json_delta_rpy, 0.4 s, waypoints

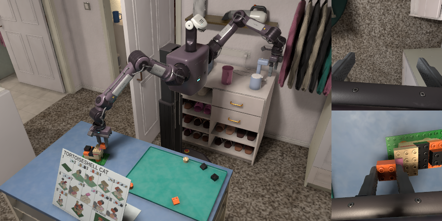R -123 -683 973, 0 0 -100, -94 -33 0, 30. L 491 322 1168, 0 0 -100, 0 100 0, 110. Base. Camera 883 -1458 2036, -48 67 -57, 82 57 -3

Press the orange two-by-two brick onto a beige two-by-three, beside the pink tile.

{"right": {"position": {"x": -37.6, "y": -26.6, "z": -3.4}, "rotation": {"roll": -0.1, "pitch": 0.3, "yaw": 2.8}, "grip": 0.00}, "left": {"position": {"x": 0.1, "y": -0.2, "z": -0.1}, "rotation": {"roll": 0.1, "pitch": 0.0, "yaw": 0.0}}}
